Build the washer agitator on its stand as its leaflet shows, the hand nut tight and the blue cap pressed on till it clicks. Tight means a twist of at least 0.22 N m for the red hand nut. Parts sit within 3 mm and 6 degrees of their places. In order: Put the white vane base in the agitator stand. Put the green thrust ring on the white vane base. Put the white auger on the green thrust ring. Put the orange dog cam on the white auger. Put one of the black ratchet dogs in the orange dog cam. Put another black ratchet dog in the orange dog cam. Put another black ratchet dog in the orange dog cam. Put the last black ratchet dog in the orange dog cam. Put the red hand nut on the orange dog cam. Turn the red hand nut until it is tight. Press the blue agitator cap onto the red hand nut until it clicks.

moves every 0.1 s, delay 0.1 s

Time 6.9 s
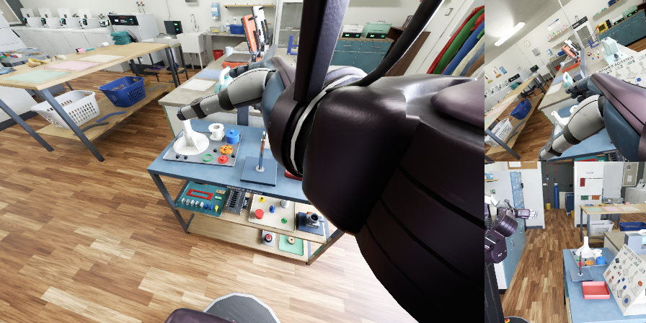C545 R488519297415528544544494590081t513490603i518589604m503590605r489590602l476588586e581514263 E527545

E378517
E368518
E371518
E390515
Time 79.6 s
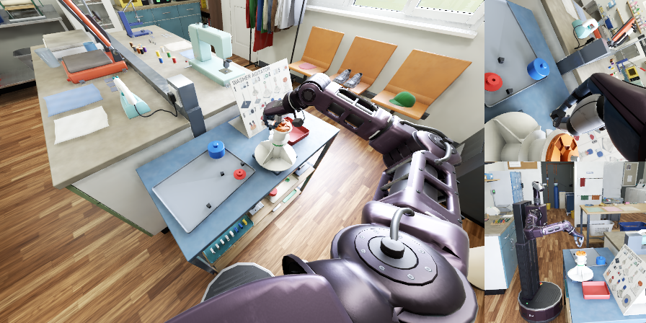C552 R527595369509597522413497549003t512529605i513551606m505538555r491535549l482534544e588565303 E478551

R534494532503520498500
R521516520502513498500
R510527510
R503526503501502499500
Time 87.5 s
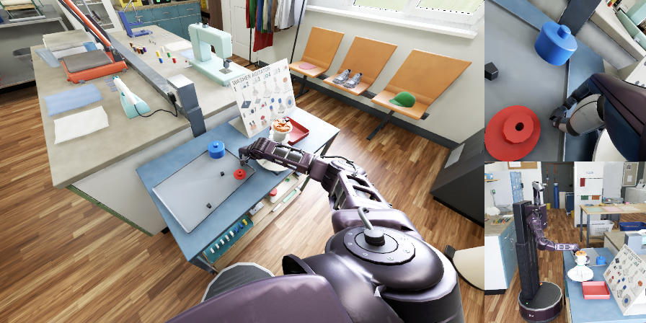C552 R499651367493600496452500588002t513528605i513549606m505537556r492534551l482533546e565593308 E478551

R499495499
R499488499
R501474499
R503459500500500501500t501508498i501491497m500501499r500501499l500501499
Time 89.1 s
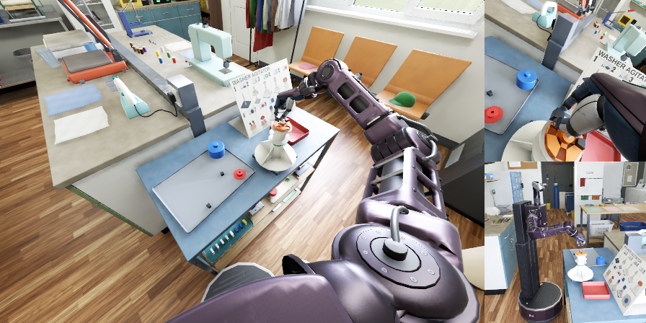C552 R533593375478596483433498574003t512528605i513549606m505538554r492535548l482534544e584567307 E478551

R501520499
R500510499
R499502499
hold
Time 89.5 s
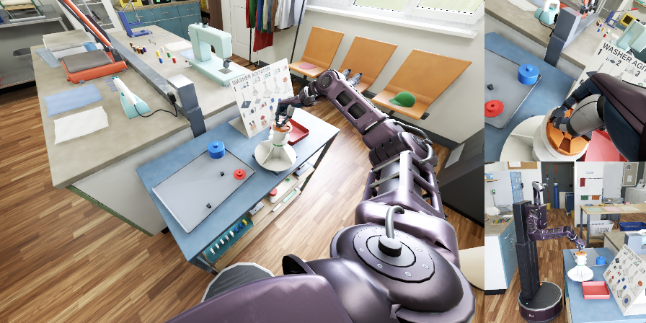C552 R534599375477596482432498574003t512528605i513549606m505538554r492535548l482534544e584569306 E478551

R499500499t502509497
hold
R499501499500499500500
R499502500500497501500
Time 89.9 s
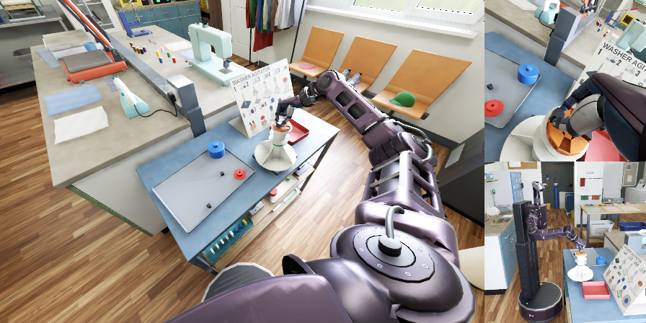C552 R534599375477596482432498574002t513528604i513549606m505538554r492535548l482534544e584569306 E478551

R499503500
R499502499
R500501499
R501500500
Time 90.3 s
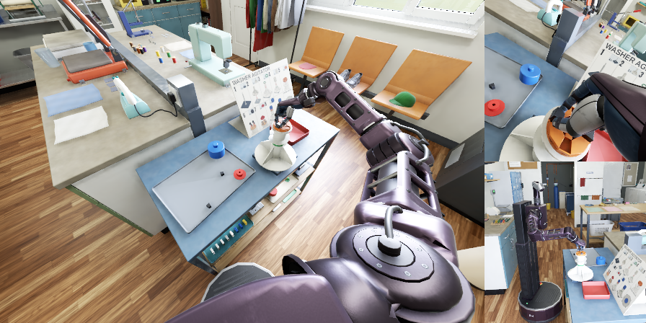C552 R534601375477595481431498572002t513528604i513549606m505538554r492535548l482534544e583570306 E478551

R501500501501500499500e501496500
R500499501502500497500
R499499499506500494500
R497500497509500492500
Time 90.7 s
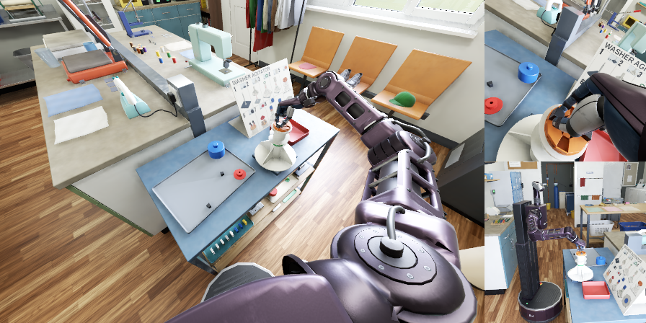C552 R534601376479596483431498572002t513528604i513549606m505538554r492535548l482534544e583569307 E478551

R497501495510500491500
R497501496508500492500
R497501497505500495500
hold
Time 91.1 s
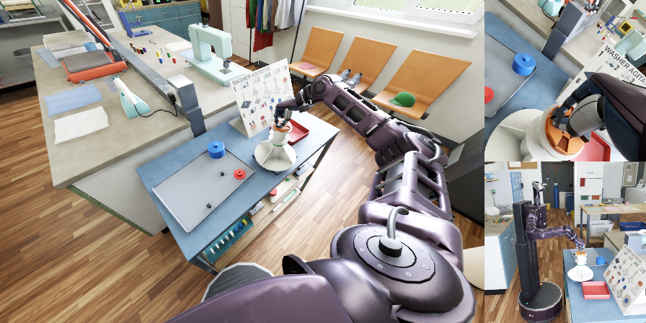C552 R534601376491599495430497572002t513529604i513549606m505538554r492535548l482534544e586568305 E478551

hold
hold
hold
R499502499
hold
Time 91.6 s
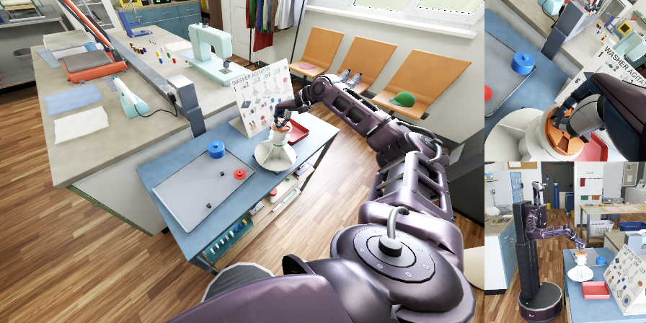C552 R534601375491600496430497572002t513529604i513549606m505538554r492535548l482534544e586568304 E478551

hold
R500498500498500501500
R500495500497500502500
R499495500496500504500
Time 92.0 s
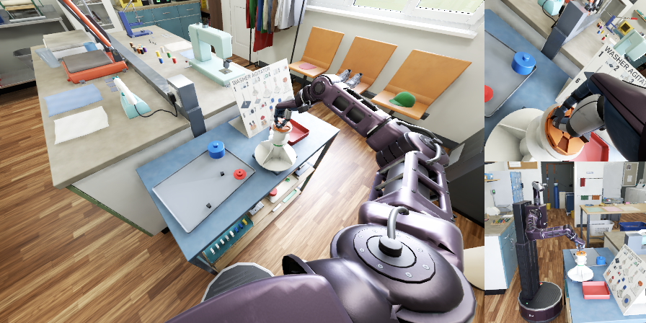C552 R534601375491599494430498572002t513529604i513549606m505538554r492535548l482534544e586568304 E478551

R499496499495500506500
R500498499494500506500
R500499500494500506500
R500499500494500506500t500508498
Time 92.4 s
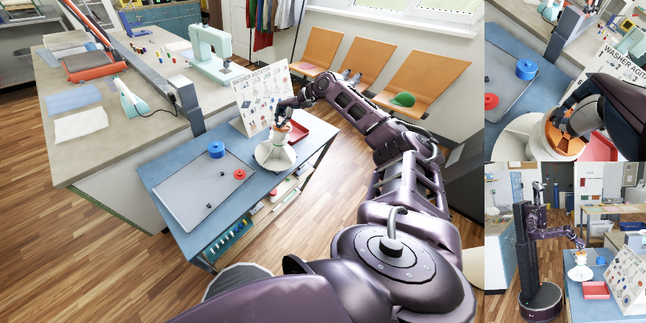C552 R534600375483598487431497572002t513529604i513549606m505538554r492535548l482534544e585568305 E478551

R500499500495500505500
R500499499497500503500
R499499499
hold
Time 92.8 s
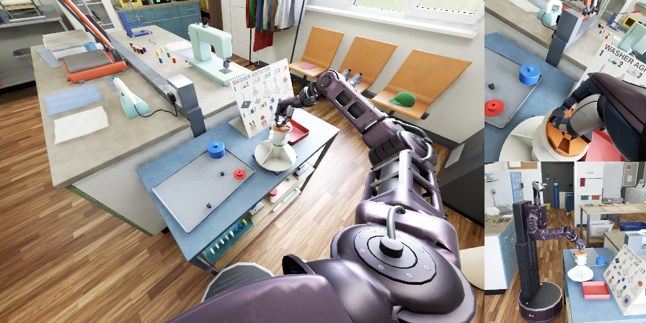C552 R534600375477596481431497572003t513528605i513549606m505538554r492535548l482534544e584569306 E478551

R499499499500500500500
hold
R500500499499499501500
R500502500496496504500
R500502500495496505500
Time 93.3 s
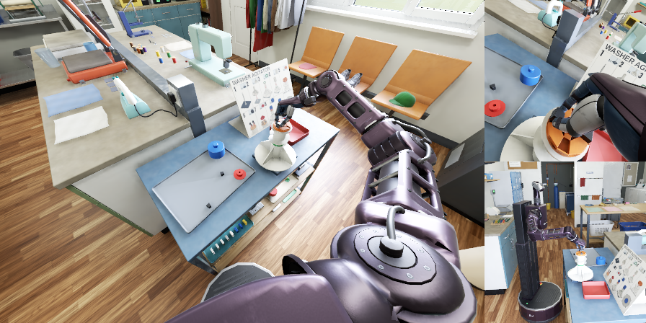C552 R534600375476595480430498571003t513528605i513549606m505538554r492535548l482534544e583569307 E478551

R500502500
R500502500
hold
R501500500501500499500
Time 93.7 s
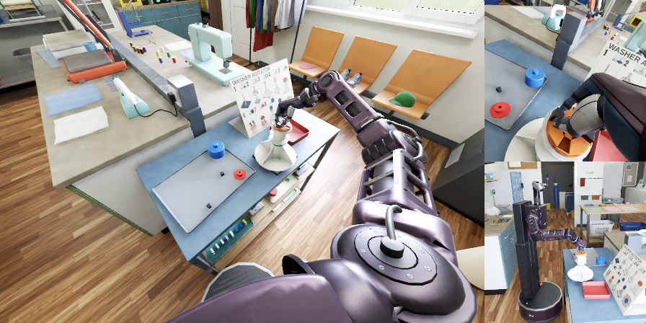C552 R534601376473593476428498569003t513528605i513549606m505538554r492535548l482534544e581570308 E478551

R501499501502500498500
R500499500504500496500
R498499498507500493500
R497500496509500491500
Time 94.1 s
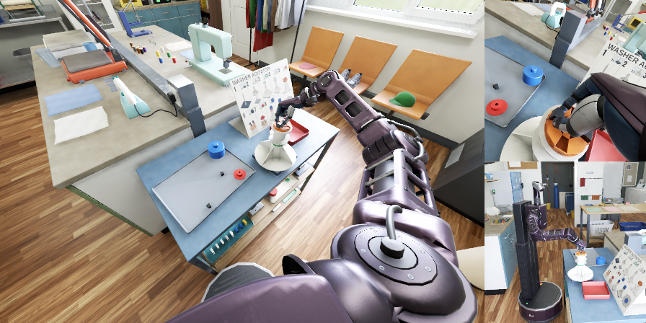C552 R535601376477595479428498569003t513528605i513549606m505538554r492535548l482534544e581570308 E478551

R497501496509500491500
R497502496507500493500
hold
hold
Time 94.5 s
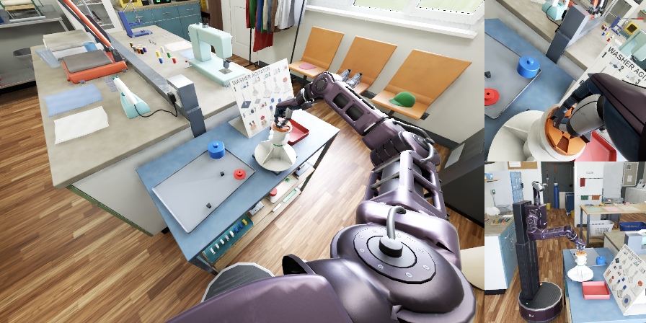C552 R534601376488599490428498569002t512529605i513549606m505538554r492535548l482534544e584569306 E478551

hold
hold
R499502499
Rt502508498
hold
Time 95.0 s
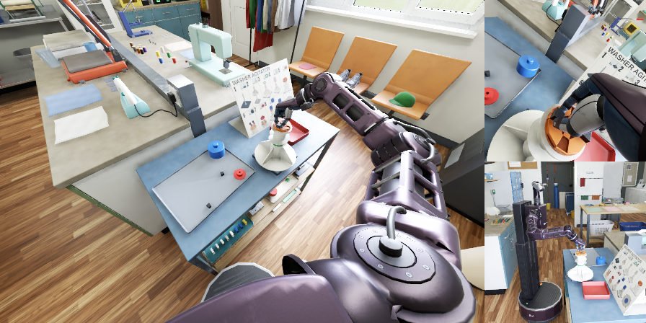C552 R534601376488599490428498569002t512529605i513549606m505538554r492535548l482534544e584568306 E478551

hold
R499499500498500501500
R500496500497500503500
R500495500496500505500
R500496499495500506500
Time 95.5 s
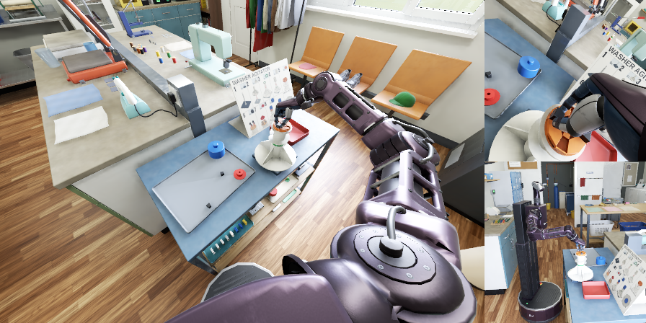C552 R534601375486598488428498569003t513528605i513549606m505538554r492535548l482534544e584568306 E478551

R499498499494500506500
R499499500494500506500
R499499500494500506500
R500499499495500505500
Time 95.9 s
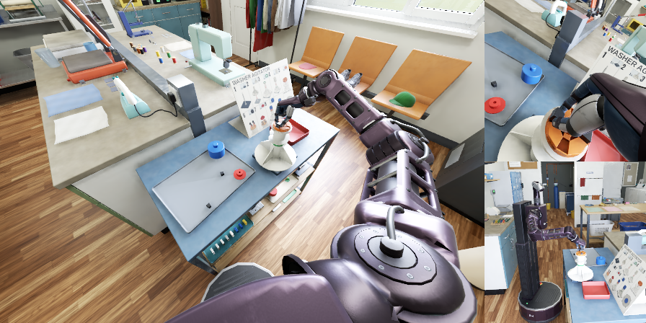C552 R534600375478596481428498569003t513528605i513549606m505538554r492535548l482534544e582569307 E478551

R500499499497500503500
hold
hold
R499500498502500498500
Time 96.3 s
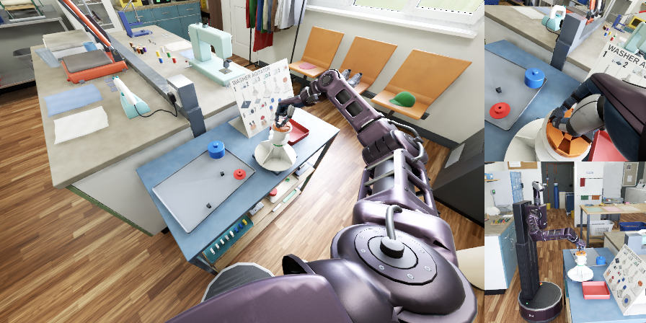C552 R534600375473593476428497569003t513528605i513549606m505538554r492535548l482534544e581570308 E478551

R500501497504501496500
R500502497
R500502498502500499500
R499501500
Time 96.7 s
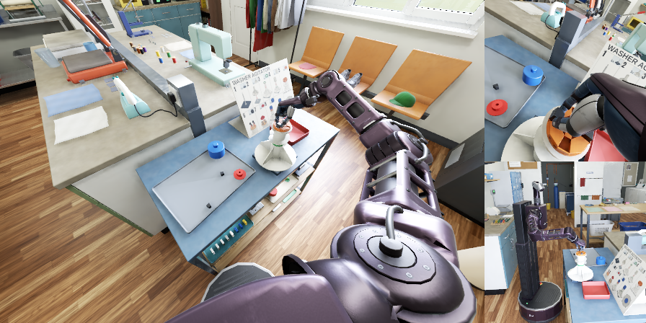C552 R534600375477595479428498570003t513528605i513549606m505538554r492535548l482534544e583569307 E478551

R500500502
R500499502501500499500
R500499501502500497500
R499499498505500494500
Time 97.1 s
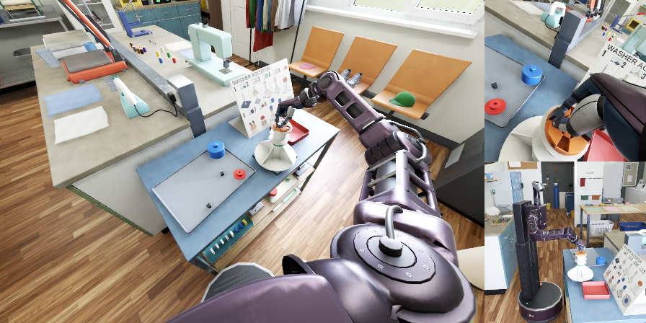C552 R535601376477595480428497570003t513528605i513549606m505538554r492535548l482534544e582570307 E478551

R498499497508500492500
R497501496510500491500
R496502496509500492500
R497501497506500495500
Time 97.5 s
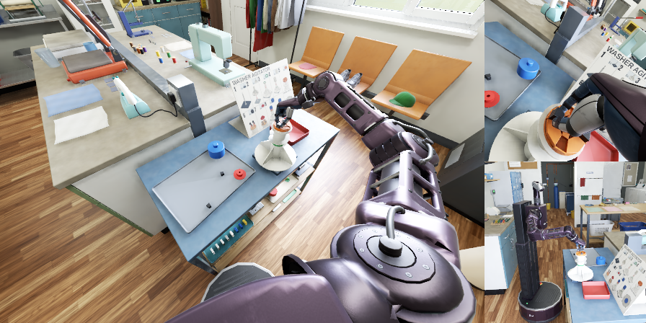C552 R534601376486599490428497569003t513528605i513549606m505538554r492535548l482534544e584569306 E478551

hold
hold
hold
R499500499
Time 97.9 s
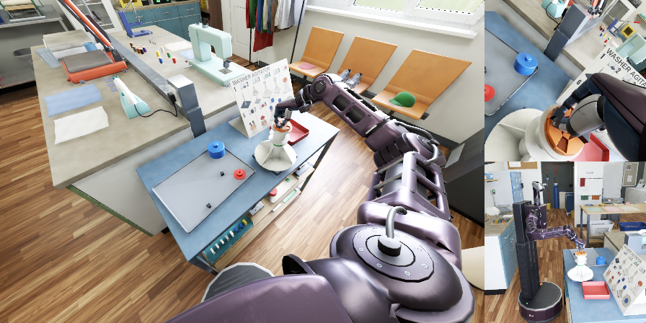C552 R534601375491599495428497569003t513528605i513549606m505538554r492535548l482534544e586568305 E478551

R499499499500502499500
R498499501500513499500
R497499503500525500500
R496499504500531501500
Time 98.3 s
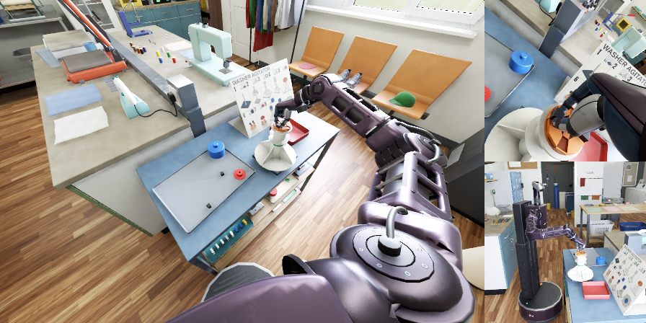C552 R534601376491600495436498577003t513528605i513549606m505538554r492535548l482534544e586568304 E478551

R496499504500532500500e502496499
R497499505500533500500
R498499505500533500500
R498499505500533500500
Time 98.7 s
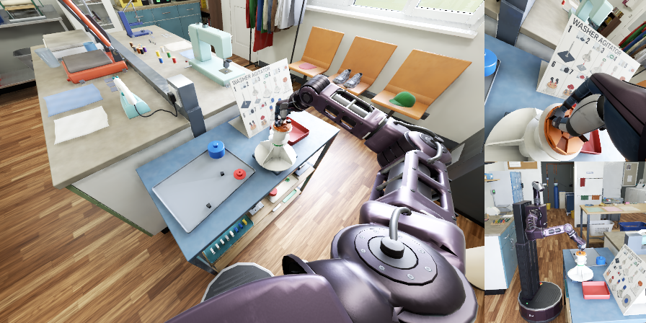C552 R533601378490599499476498597003t513528605i513549606m505538554r492535548l482534544e586567304 E478551

R499499505501534500500e488503510
R500499505501533500500e487497512
R500500505500532500500e487486514
R500500504500529500500e488472515
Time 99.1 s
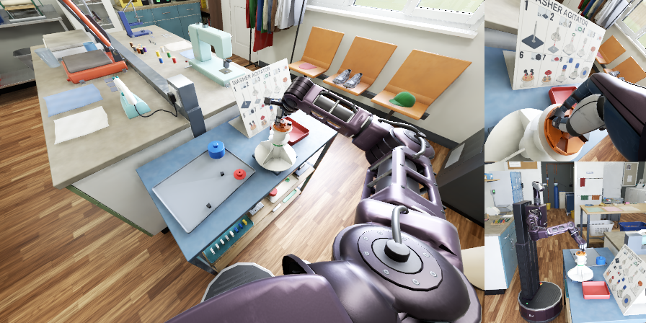C552 R533601381490599505521498598003t513528605i513549606m505538554r492535548l482534544e582568308 E478551

R501499504500528500500e487462515
R502500503500527500500
R503501503500530500500t500508498i502491497
R503500502500526500500e475456513
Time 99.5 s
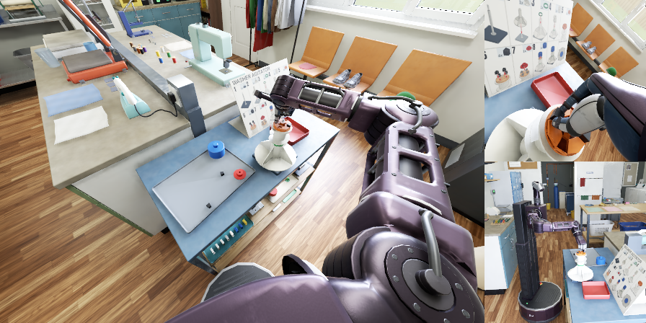C552 R534601383492599508557498582003t513528605i513549606m505538554r492535548l482534544e576555314 E478551

R504500501500516499500
R502500500
hold
hold
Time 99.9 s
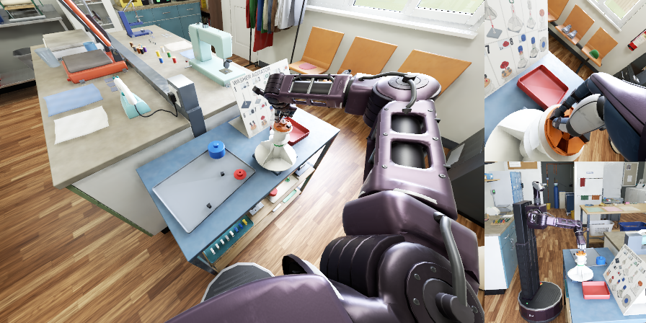C552 R535601383494599509572497570003t513528605i514548606m505538554r492535548l482534544e570544317 E478551

hold
R499501499t500507498i500493497
Rt500502499i500497499e499497500
Rt500499500i500501500
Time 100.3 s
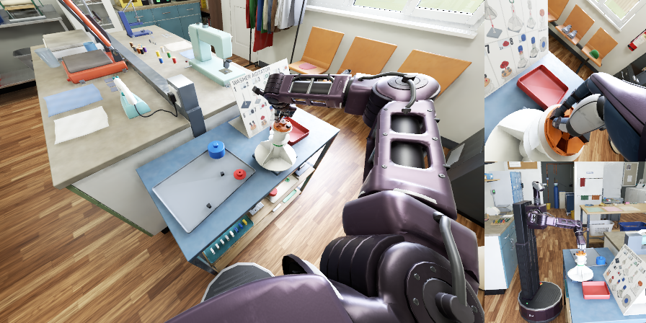C552 R535601383495599509571497570003t513528605i513549606m505538554r492535548l482534544e570544318 E478551

R500500499t500497500i500503500
R499494499t500495500i500505500e499492499
R499487499t500494500i500506500m500499503r500500502l500499502e499486498
R499483499t500497500i499504500r500500503l501498502e499486498
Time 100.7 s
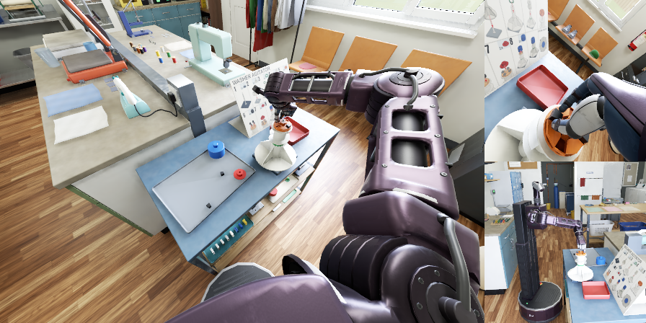C552 R535600383495599509571497570008t513524605i513553606m505538554r492535548l482534544e569542317 E478551

R499485498t500500499i499501500m500498504r500499503l500499504e500490498
Rt500501500m500499504r500500503e499493499
R499496499t500501500m500499503l500500502
Rm500500502r500500502l500500501
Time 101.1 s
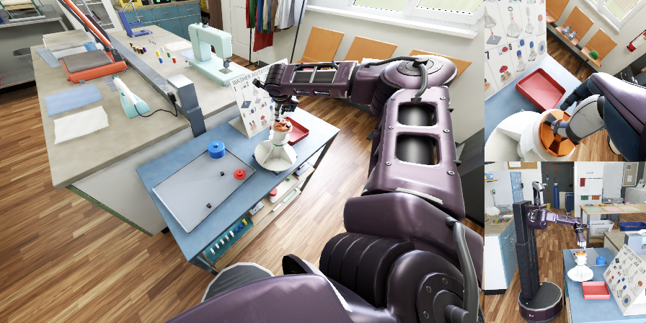C552 R535595383495599509571497570010t513523604i513555606m505536559r492535552l482533548e569537317 E478551

Rm500500502l500500501
Rl500500501
Rm500501501r500499501l500500501
R498499498500499500500t500499500i500501500m500501501
R490497495500491500500
R479496492500481500500r500500501
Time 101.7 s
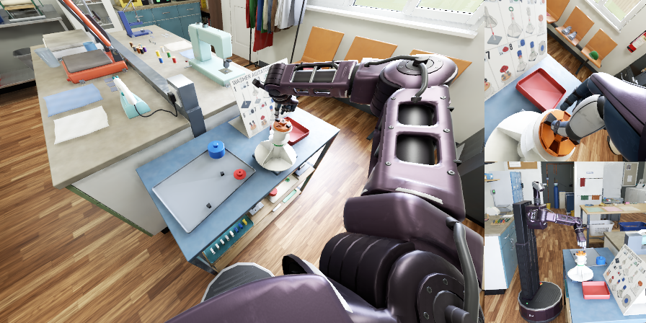C552 R534595383495599509570498571010t513523604i513556606m506536562r492534555l482533549e569537317 E478551

R467504487500470500500
R459514484500462500500
R455520483500458500500e503507500
R455521483499458500500e499507502
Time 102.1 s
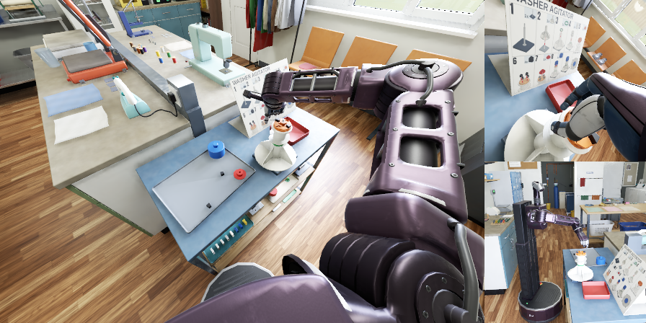C552 R521598378492599506533497594011t513523604i513556606m506536562r492534555l482533550e571538316 E478551

R454521482499458500500e497507503
R454522481499457500500e493507505
R456521480500457501500e489507507
R457521479500457501500e488512508
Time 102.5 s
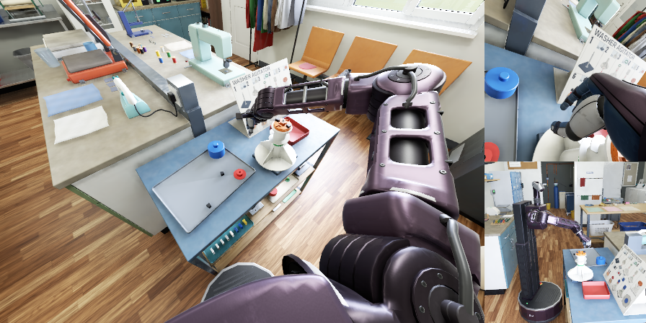C552 R503607371491600499475499597011t513523604i513556606m506536562r492534555l482533550e569540317 E478551

R460522476500458500500e488516508
R461522473500457500500e483512509
R464521470500457500500e481511509
R466521467500457500500
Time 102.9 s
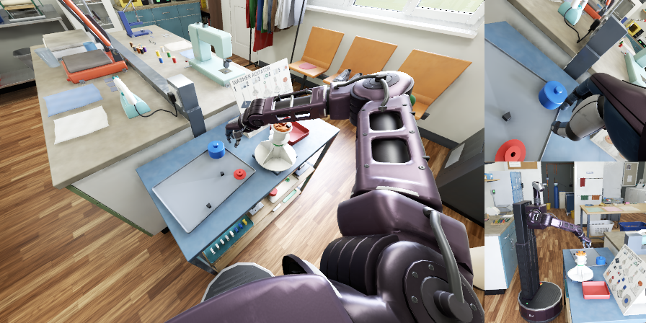C552 R487615362494600494426499567011t513523604i513556606m506536562r492534555l482533550e563545321 E478551

R468522464500458500500
R470522462499458500500
R472522459499457500500
R473521457500457501500
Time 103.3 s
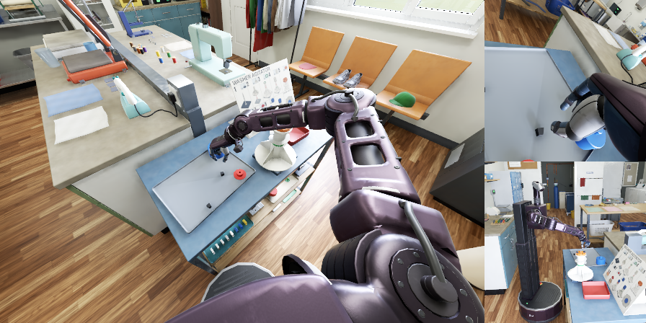C552 R475625347499600491401500514011t513523604i513556606m506536562r492534555l482533550e555554324 E478551

R474521457500457501500e468526504
R474522457500457500500
R475523456501458500500
R478524458501461500500
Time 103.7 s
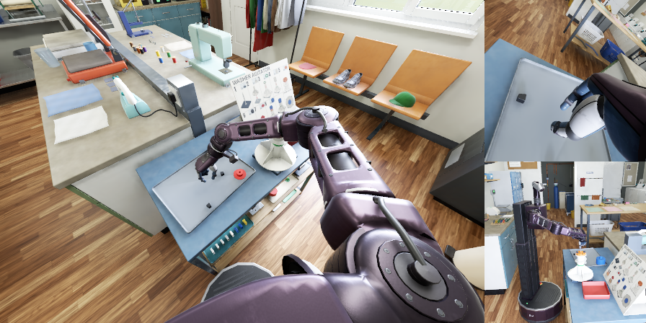C552 R465633331504600492410500456011t513523604i513556606m506536562r492534555l482533550e543565326 E478551

R488525466501471500500
R497524475500483500500
R502515487500493500500
R501506495
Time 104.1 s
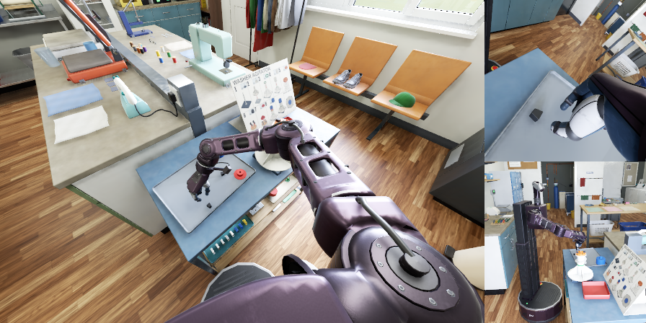C552 R461643319506600494431500428011t513523604i513556606m506536562r492534555l482533550e532574324 E478551

hold
R499500499
hold
R502504497
R507512494500499500500
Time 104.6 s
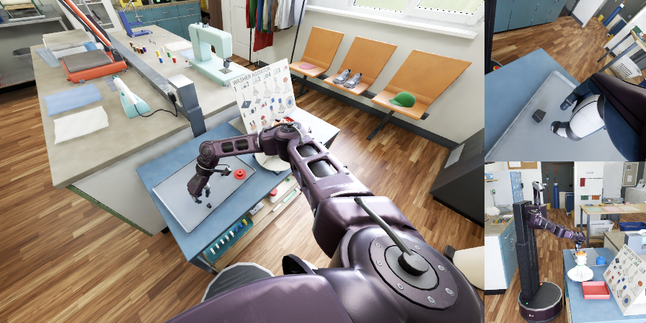C552 R461644318506600494431500427011t513523604i513556606m506536562r492534555l482533550e531575324 E478551

R509518491e505506498
R509518491
R506513493
hold
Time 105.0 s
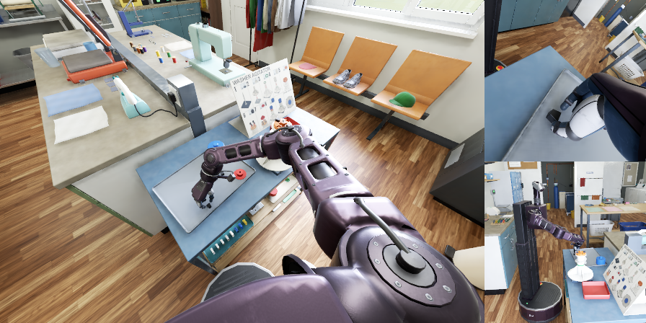C552 R464650315506600494432500427011t513523604i513556606m506536562r492534555l482533550e532577323 E478551

hold
hold
Rt500505500i500493500
hold
Rt500505500i501492499
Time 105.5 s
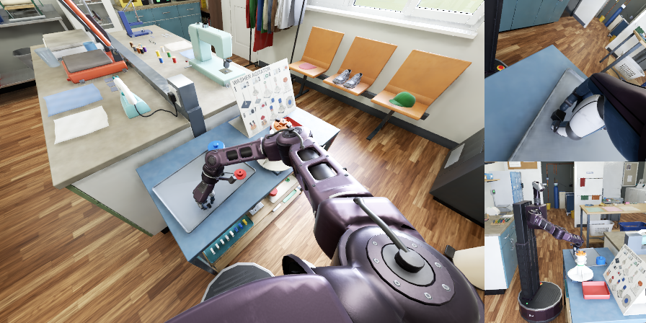C552 R465651315506600494432500427007t513525604i513553606m506536562r492534555l482533550e533578323 E478551

Rt500505500i501492499
Rt500503499i501495499
Rt501508497i502491497m500500498r500500498l501501498
Rm500500497
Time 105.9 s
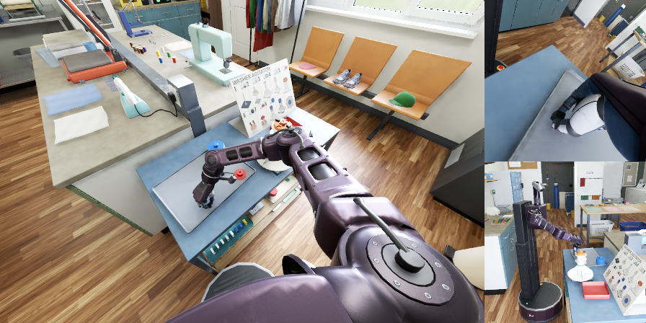C552 R465651315506600494432500427004t513526605i513549606m506536562r492534555l482533549e533578323 E478551

Rt501510497i501491497r500500497
Rm500500497l500500498
hold
Rt501509498m500500497r500500498l500500498
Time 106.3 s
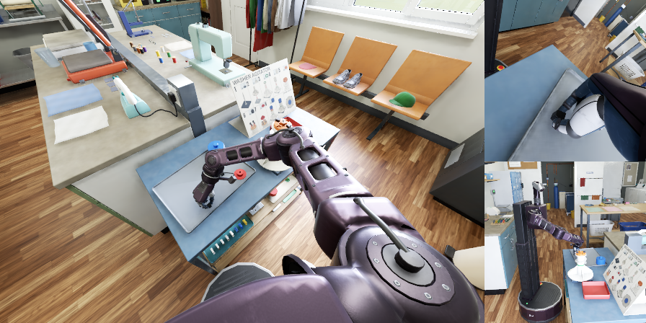C552 R465651315506600494432500427003t513527604i513548606m506537558r492534552l482534547e533578323 E478551

hold
R500498499
R500491499m500500498r499500498l500501499
R501481500
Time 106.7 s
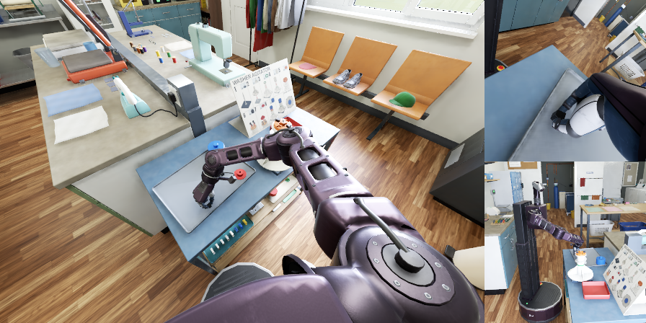C552 R465651315506600494432500427003t513527605i513548606m506537556r492534551l482534545e533578323 E478551

R507467506501504500500
R516456514501510501500
R531455526502519502500m500501499r500501499l500500499e548468502
R543460535502526502500e559469495
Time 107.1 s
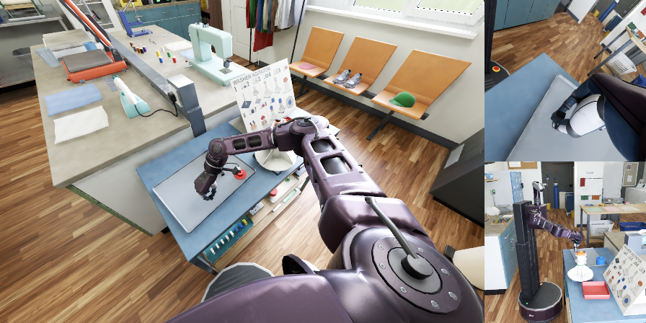C552 R469637319505600495426500433003t513527605i513549606m506537555r491534549l482534544e540571325 E478551

R549464541502529502500e561474488
R550465542503530502500e559476482
R549466542503530502500e552480479
R549465543503530501500e548481476
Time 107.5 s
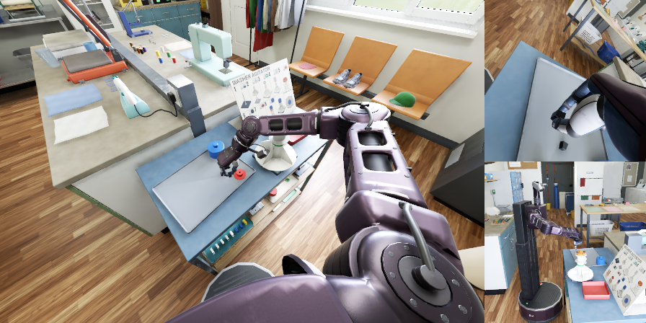C552 R488623336500600498405499468004t513527605i513548606m506538554r491535548l482534544e563560321 E478551

R550465543504531501500e541482476
R549465542504530500500
R549465543504530500500
R549466543504530499500
